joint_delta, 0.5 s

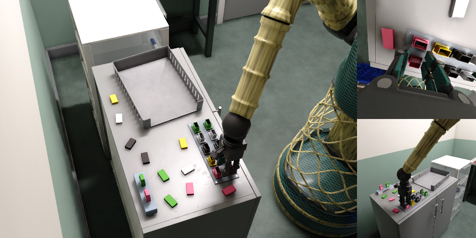R joints 137 1 12 103 -16 -35 42, 748 -129 40, 2 0 -100, -35 -94 0, 36. Torso joints 533. Base. Camera 1398 350 1264, -41 -47 -78, -77 64 2

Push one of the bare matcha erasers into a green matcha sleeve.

R522562521502449513412500
